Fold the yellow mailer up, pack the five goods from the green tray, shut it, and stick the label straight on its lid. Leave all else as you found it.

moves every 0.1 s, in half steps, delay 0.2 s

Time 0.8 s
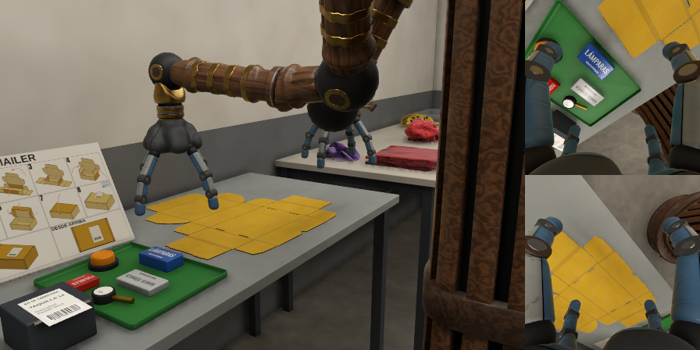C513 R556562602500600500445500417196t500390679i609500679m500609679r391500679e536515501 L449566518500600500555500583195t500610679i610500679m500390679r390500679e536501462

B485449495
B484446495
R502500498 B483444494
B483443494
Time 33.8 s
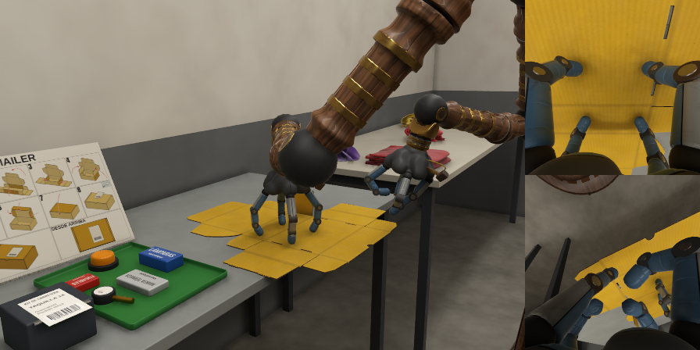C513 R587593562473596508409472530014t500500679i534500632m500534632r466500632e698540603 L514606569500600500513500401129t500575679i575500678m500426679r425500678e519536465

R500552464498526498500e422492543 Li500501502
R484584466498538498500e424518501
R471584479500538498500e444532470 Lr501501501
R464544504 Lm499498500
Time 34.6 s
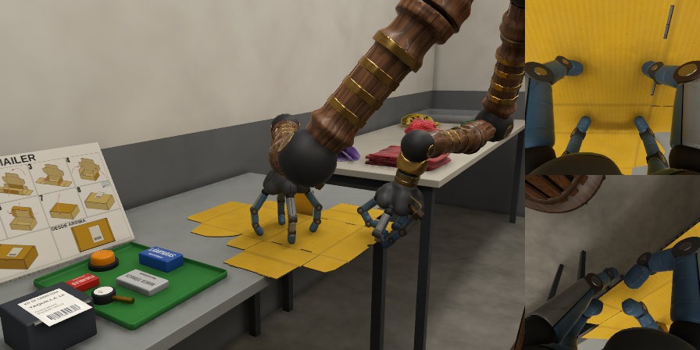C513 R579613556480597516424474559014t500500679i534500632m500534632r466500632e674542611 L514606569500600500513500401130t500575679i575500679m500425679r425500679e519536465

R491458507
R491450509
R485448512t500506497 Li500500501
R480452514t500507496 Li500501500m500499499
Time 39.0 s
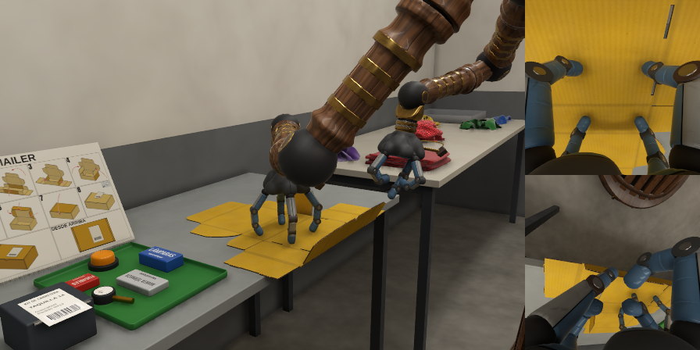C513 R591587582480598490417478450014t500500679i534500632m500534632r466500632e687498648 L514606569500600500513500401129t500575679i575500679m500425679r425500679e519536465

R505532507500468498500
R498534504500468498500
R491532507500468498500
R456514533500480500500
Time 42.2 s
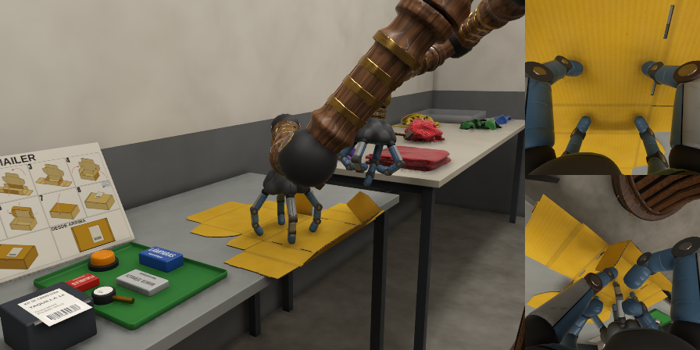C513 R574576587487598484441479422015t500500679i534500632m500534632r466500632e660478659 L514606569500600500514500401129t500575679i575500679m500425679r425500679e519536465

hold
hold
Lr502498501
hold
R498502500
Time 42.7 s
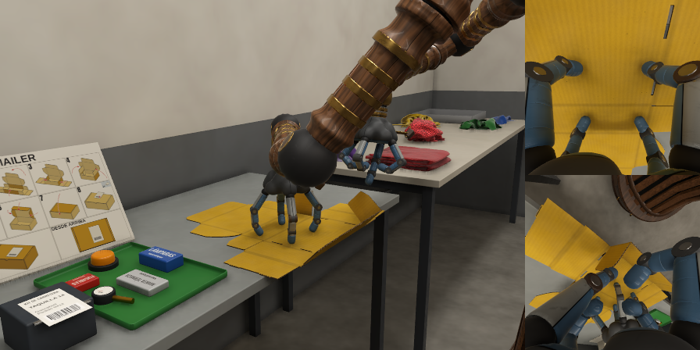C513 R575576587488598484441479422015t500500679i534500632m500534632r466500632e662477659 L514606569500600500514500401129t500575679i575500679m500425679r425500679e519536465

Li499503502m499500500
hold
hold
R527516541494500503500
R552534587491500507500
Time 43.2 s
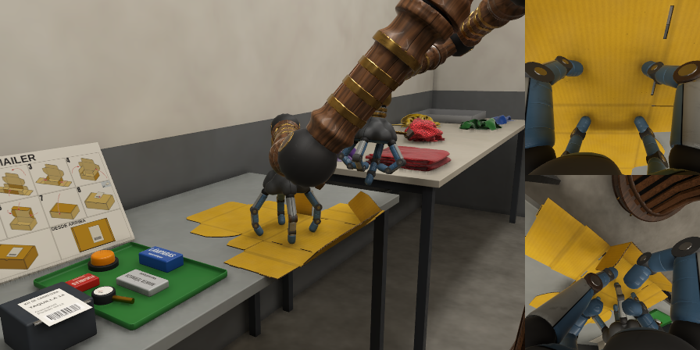C513 R574576587488598484441479422015t500500679i534500632m500534632r466500632e662477659 L514606569500600500514500401129t500575679i575500679m500425679r425500679e519536465

R562538603491500509500
R562538601491500507500 Li499504500r502499500
R560538600491500507500
R557542596491500507500e572486482
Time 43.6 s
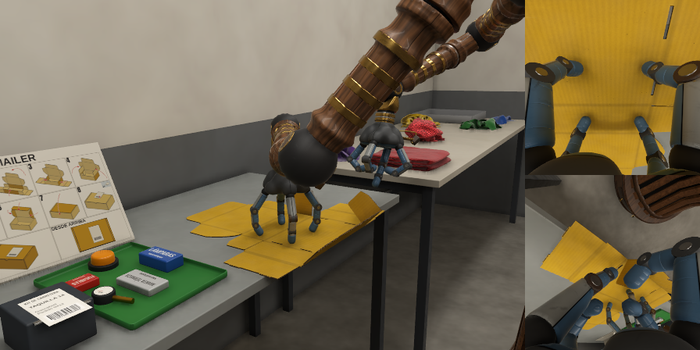C513 R585583605483596478443472423015t500500679i534500632m500534632r466500632e681474658 L514606569500600500514500401129t500575679i574500680m500425679r425500679e519536465

R548562581491500507500e550514480
R537586562491500507500e530544478
R520606534493500507500 Lm501500500
R505608507495500505500
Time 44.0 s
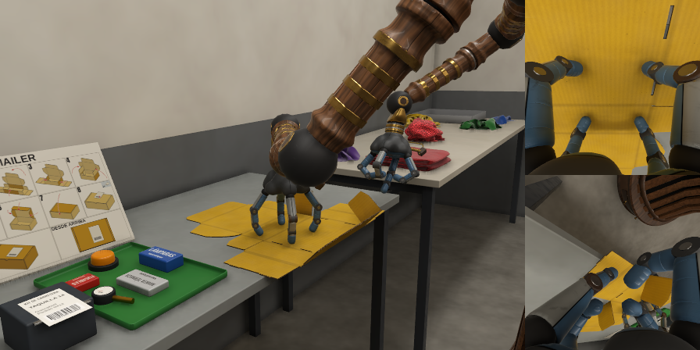C513 R596596625478593470445463425015t500500679i534500632m500534632r466500632e698472654 L514606569500600500514500401129t500575679i575500679m500425679r425500679e519536465

R488568479496502502500
R473522461
R468500453e471504509 Lm500499500
R469494455
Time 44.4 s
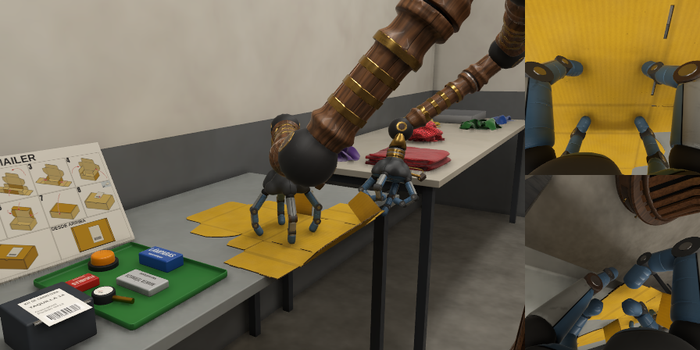C513 R596614625475590465445457428015t500500679i534500632m500534632r466500632e698488649 L514606569500600500514500401129t500575679i575500679m500426679r425500679e519536465

R479476472 Lr503499501
R493454489
R495434491
R490424485t500501499
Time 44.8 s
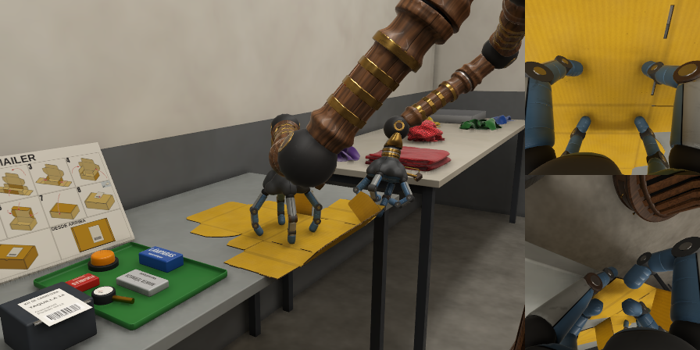C513 R591610618475591466445458428016t500499679i534500632m500534632r466500632e693488651 L514606569500600500514500401129t500575679i575500679m500426679r425500679e519536465

R486422480500498500500e500456514
R481424472t500502499e492458515
R474430465e484466514
R469436457e478472515
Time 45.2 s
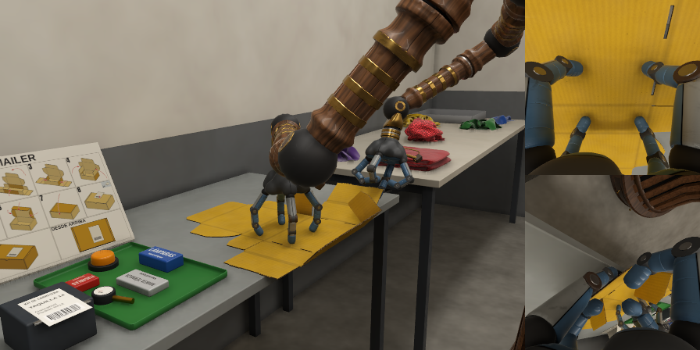C513 R588593614475591467446458427016t500499679i534500632m500534632r466500632e695478653 L514606569500600500514500401130t500575679i575500679m500425679r425500679e519536465

R464442450
R462448446
R457456441t500502499
R454466437
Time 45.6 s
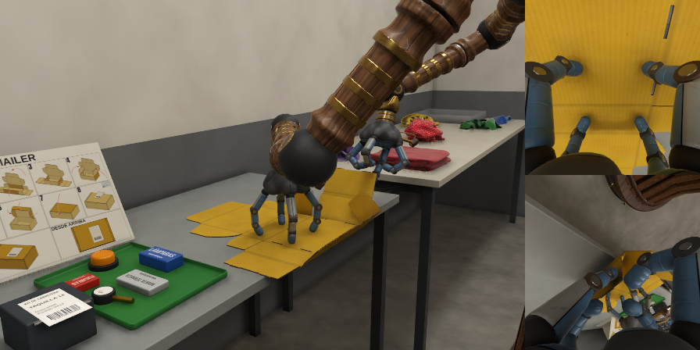C513 R581579605475591467446458427015t500499679i534500632m500534632r466500632e690472656 L514606569500600500514500401130t500575679i575500679m500425679r425500679e519536465

R452476435t500502499
R452484433t500502499
R454496435e434526502 Lr503498501
R464502448e448522500
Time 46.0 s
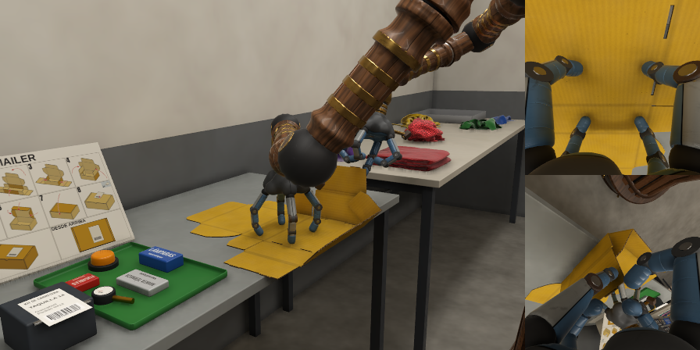C513 R571572591475591466446458427015t500500679i534500632m500534632r466500632e678474658 L514606569500600500514500401130t500575679i575500679m500425679r425500679e519536465

R500502498e500500500 Li499503502
R534494546e551472502
R529464543506500497500e533450510
R500440514511500493500e476444515
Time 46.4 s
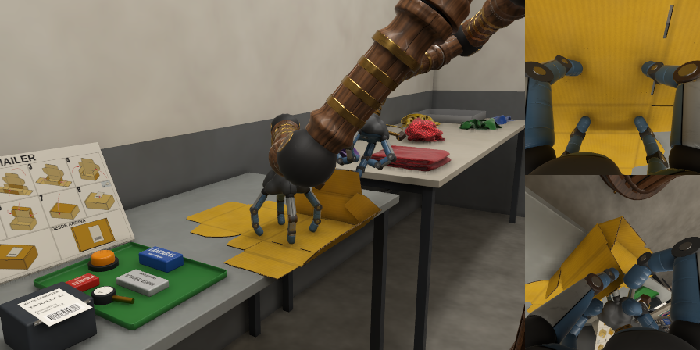C513 R567572586475591466446458427013t500501678i534500632m500534632r466500632e669477659 L513606569500600500514500401130t500575679i575500679m500425679r426500679e519536465

R460458487513500488500e417464514
R434490471513500488500t500499500e378490504
R430522470513500490500 Li500504501
R443540476513500490500t500499501 Li499504500
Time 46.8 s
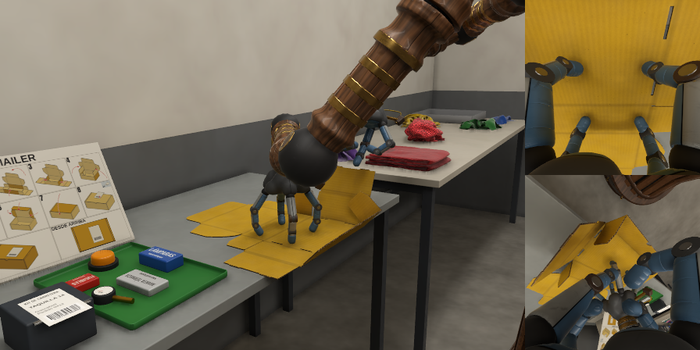C513 R564563588480594473443467424013t500501678i534500632m500534632r466500632e665468661 L514606569500600500514500401130t500575679i574500679m500425679r425500679e519535465

R470530487509500495500 Lr503499501
R491510495
hold
hold
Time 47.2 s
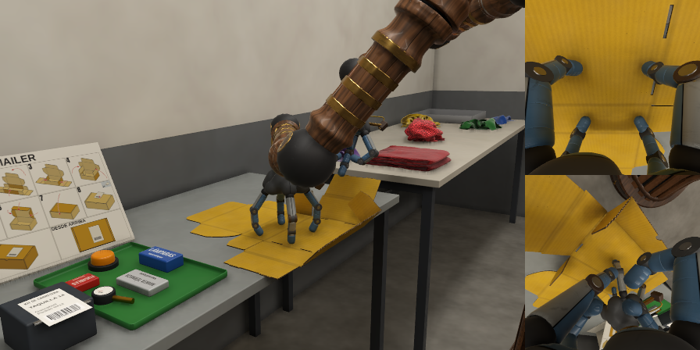C513 R554569585486597481442476422014t500500679i534500632m500534632r466500632e643471659 L513606569500600500514500401130t500575679i575500679m500425679r426500679e519536465

Ri500500501m500500501r500500501
Rt500505497i496500513m500496513r504500513 Lr503499500
Rt500513492i492502535m499492535r508501535
Rt500521486i495504548m499495548r505503548
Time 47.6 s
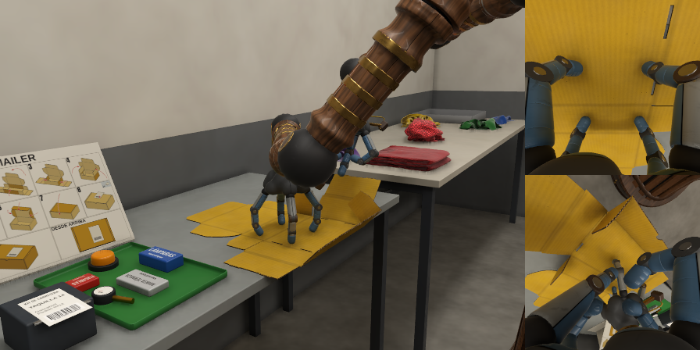C513 R554569585485597481442476422014t500500679i534500633m500534633r466500633e643471659 L514606569500600500514500401130t500575679i575500679m500425679r425500679e519536465

Rt500523484i506504540m499506540r495503540
Rt500517487i500503519m500501519r500502519
Rt500507494i498501505
Rt500503497i495501501m500494500r506501500
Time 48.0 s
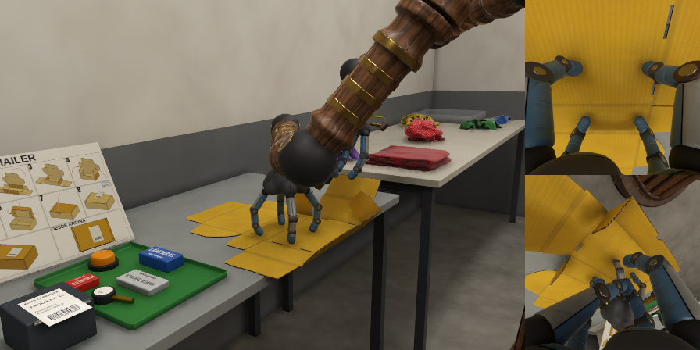C513 R554569585485597481442476422000t500525663i536504687m499536687r464503687e643471659 L514606569500600500514500401130t500575679i575500679m500425679r425500679e519536465

Rm500498500r502501500
Rt500495502i499500500m500498501r500500501
Rt500496502
Rt500495501
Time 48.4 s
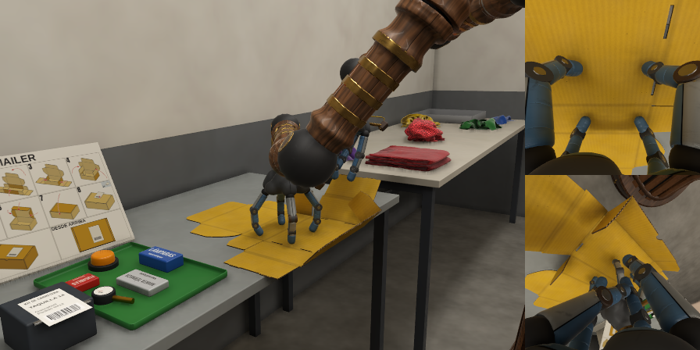C513 R554569585485597481442476422000t500528660i532505690m499535689r468504689e643471659 L514606569500600500514500401130t500575679i575500679m500425679r425500679e519536465

Rt500496500
Rt500498498
Rt500503493
Rt500506490 Li498504501r503499501
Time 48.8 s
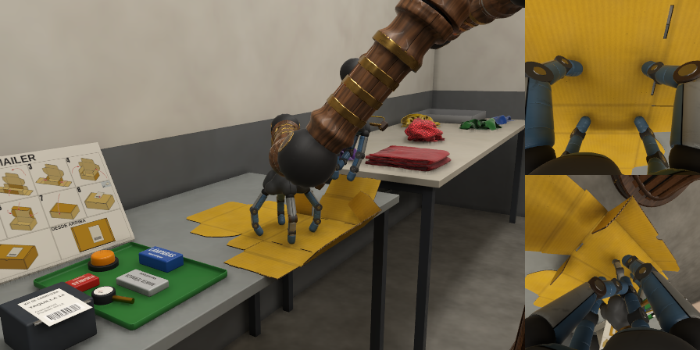C513 R554569585485597481442476422000t500522662i532505689m499533690r468503690e643471659 L514606569500600500514500401130t500575679i575500679m500425679r425500679e519536465

Rt500507488 Lm500501500
Rt500507487
Rt500506486 Lm500501500
Rt500506486 Lm500499500
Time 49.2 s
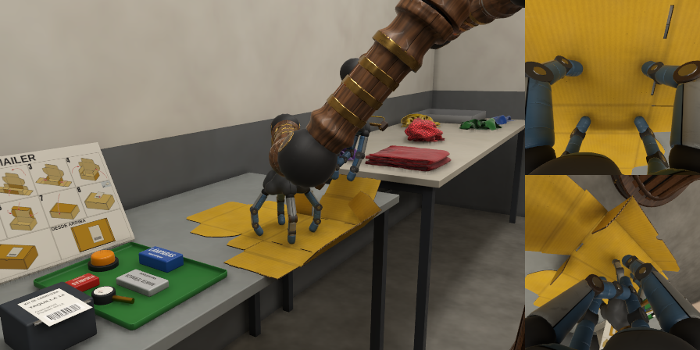C513 R554569585485597481442476422000t500527652i532505689m499534690r468503690e643471659 L514606569500600500514500401130t500575679i575500679m500425679r425500679e519536465

Rt500506485m500497499 Lm500499500
Rt500505484
Rt500504486 L505510495500504500500
L505476491502514500500
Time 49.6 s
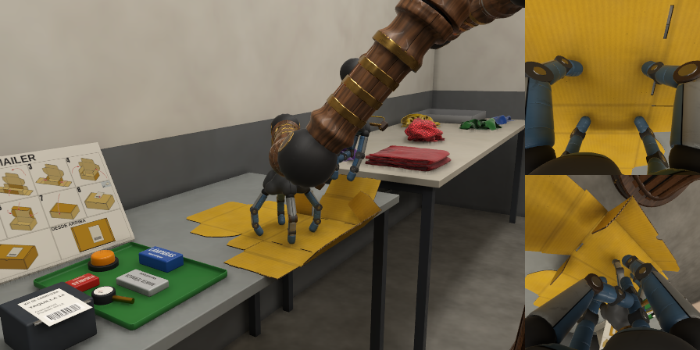C513 R554569585485597481442476422000t500531639i532505689m499536690r468503690e643471659 L514606569500600500514500401130t500575679i575500679m500425679r425500679e519536465

R500504496t500503491 L502438484506526499500r503499501
R494530483t500502489 L496422464508528499500i501498500r499500500
R488558467502500498500 L496428444508528497500i501497499r498501499e477482438
R484572464 L494438430506530497500i501497499r498501499e479480426
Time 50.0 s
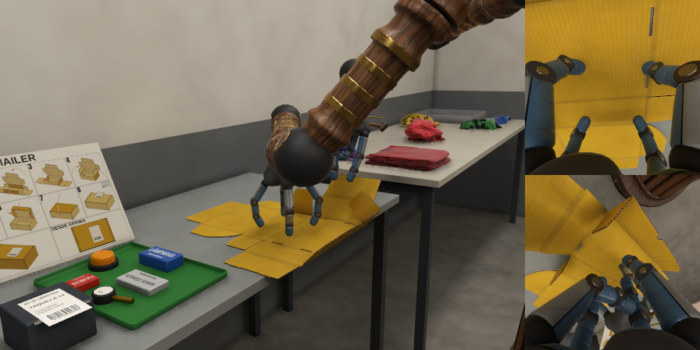C513 R554570585485597481442476422000t500532631i532505689m499536690r468503690e643471659 L514597567500600504501504400130t500575679i573504680m500425679r428499680e517535462

R484572466502500500500 L493444422506530497500e485482421
R488572467502500500500 L497446422505528495500e491482419
R489574471504500500500t500502498 L501448421505528495500e493480418
R489576477t500502497 L515456420506528497500
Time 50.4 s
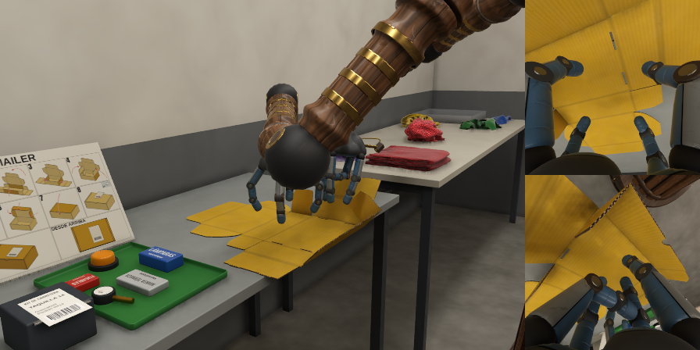C513 R550586577487597481442477422000t500533625i532505689m499535690r468503690e635482654 L512584552503600509479510403130t500575679i574500679m500425679r426500679e513531445

R490574483 L535466421506528497500
R497552492 L556478429505528495500
R502528498e491512491 L569488438504530496500
R500520500t500501497 L574490441504530498500
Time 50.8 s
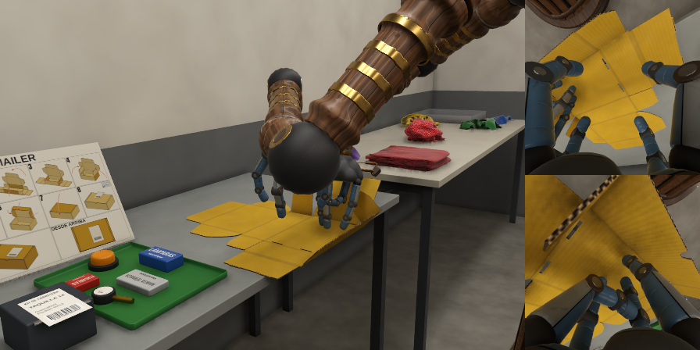C513 R548602572488598483442479422000t500533625i532505689m499536690r468503690e629493648 L518575535507599514459516410130t500575679i574500679m500425679r426500679e515528426

R502520498 L570492446506526497500
R504522498t500501499 L544498467504516496500
Rt500501498 L515500488
Rt500501496
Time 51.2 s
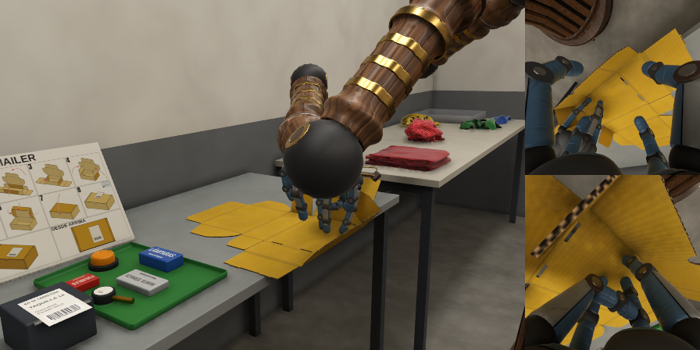C513 R547604573487598483442478422000t500533625i532505689m499536690r470504689e628494648 L533572524511598517442520421130t500575679i574500679m500425679r426500679e520525411

hold
Lt500499500m500501500
R504522496502500498500 Lt500490503i494499503m500506503r506499503
Lt500460506i482497509m500518508r518498509
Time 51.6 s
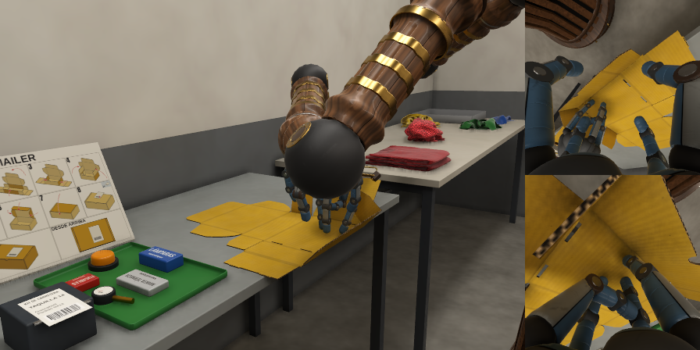C513 R547604573487598483442478422000t500533624i532506689m499535690r470504689e629494648 L533573523512598517441521422130t500575679i574500679m500425679r426500679e520525410

Lt500434499i467496511m499532510r533497510
Lt500419482i463496506m499533507r538497506
Lt500439477i473497502m499525503r527498502
Lm500513500
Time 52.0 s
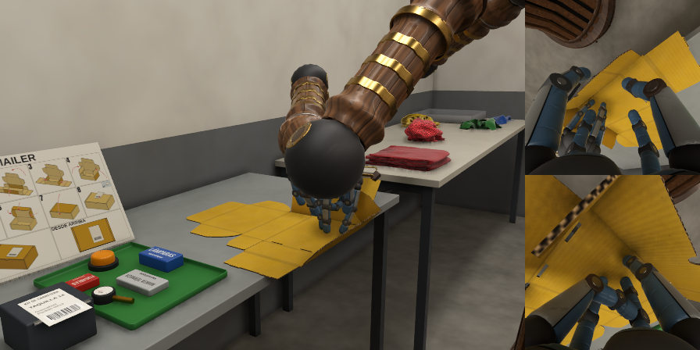C513 R547604573487598484442479422000t500533625i532506689m499535690r470504689e628494647 L533573523512598517441521422056t500521684i554497690m500445689r446498689e520525410

Lt500490493i497499500m500507500r503500500
Li495501496m500508496r503501496
Lt500508506i488503482m500510482r508502483
Lt500519513i493504460m501506460r506503460
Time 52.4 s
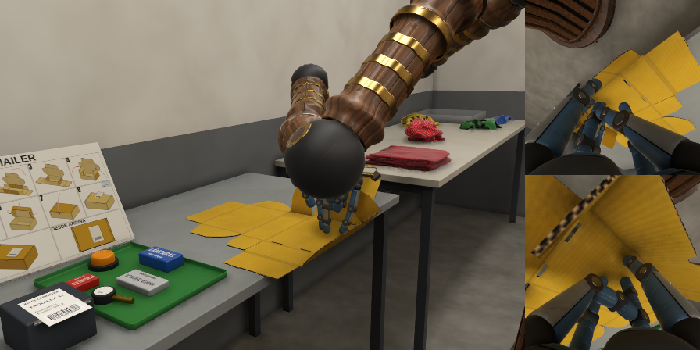C513 R547604573487598484442479422000t500533624i532506689m499535690r470504689e628494647 L533573523512598517441521422000t500475663i534495690m499464690r466496690e520525410

Lt500517511i506504450m501495450r494503451
Li513503464m501497458r488502463
Lt500511506i510501486m500496477
Lt500508504i506500497m500496494r495500494
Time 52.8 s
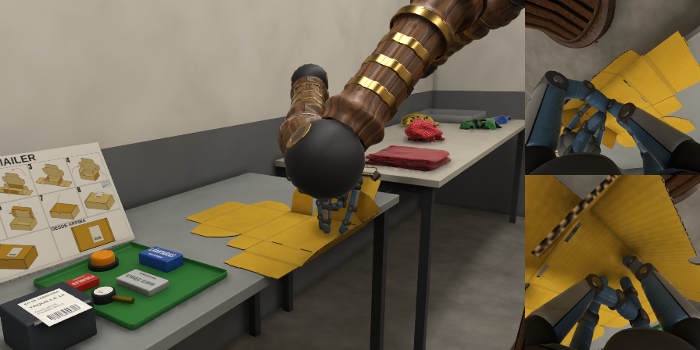C513 R547604573487598484442479422000t500533624i532506689m499535690r470504689e628494647 L533573523512598517441521422001t500491674i525499642m500471645r473500643e520525410

Li503500497m500498498
L506506497
L528530483
L548556466
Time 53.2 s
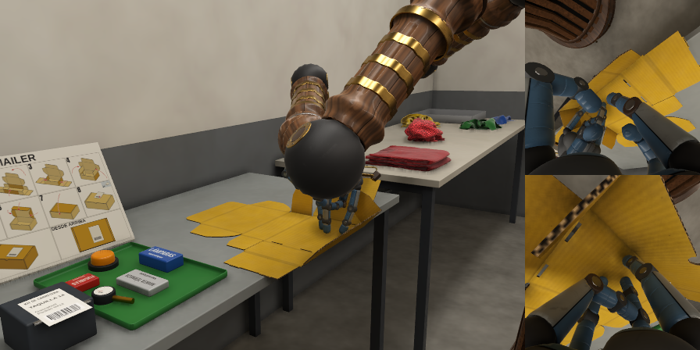C513 R547604573487598484442479422000t500533623i532506689m499535690r470504689e628494647 L533573523512598517441521422014t500500678i534500633m500466632r466500632e520525410

L536562445
L512562432
L496574444
L481578476
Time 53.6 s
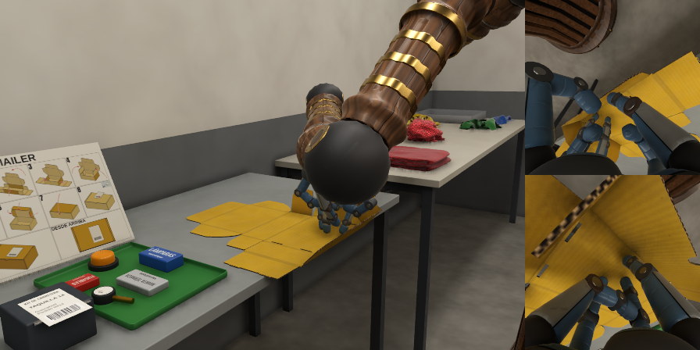C513 R547604573487598484442479422000t500533624i532506689m499535690r470504689e628494647 L541584514512598517441521422015t500500678i534500632m500466632r465500632e526525401

L435542530e486512532
L396502573e458520573
L417488568t500499500e458514571
L459490545e475508547
